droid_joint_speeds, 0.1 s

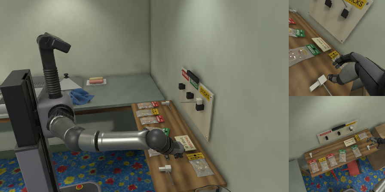R joints 140 72 38 56 -41 -69 -30, 509 -472 78, 1 32 -95, 99 15 6, 27, tips 12 19 105, 20 59 105, 5 59 105, -8 34 55. Torso joints 583. Base. Camera 215 -1166 688, 23 88 -41, 96 -26 -2

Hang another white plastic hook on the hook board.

[-0.46, -0.06, 0.12, -0.46, 0.50, -0.27, -0.49, 0.67, 0.000, 0.000, 0.000, 0.000, 0.000, 0.000, 0.000, 0.000, 0.000, 0.000, 0.000, 0.000, 0.000, 0.000, 0.000, 0.00]
